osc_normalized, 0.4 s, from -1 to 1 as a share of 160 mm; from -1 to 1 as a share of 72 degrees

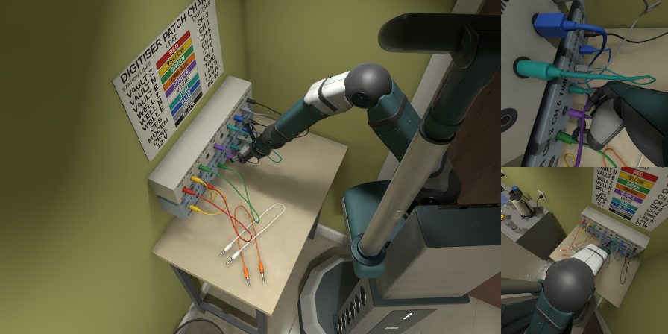R 326 533 976, -15 83 -54, 61 -35 -71, 9, tips 18 30 107, 18 64 108, 6 43 73. Base. Camera -418 451 2004, 57 2 -82, -3 -100 -4

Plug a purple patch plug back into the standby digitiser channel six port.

[-0.032, -0.054, 0.004, 0.070, 0.004, -0.047, 0.85, -0.004, 0.007, -0.003, 0.000, 0.000, 0.000, 0.000, -0.003, 0.008, 0.000, 0.000, 0.000]
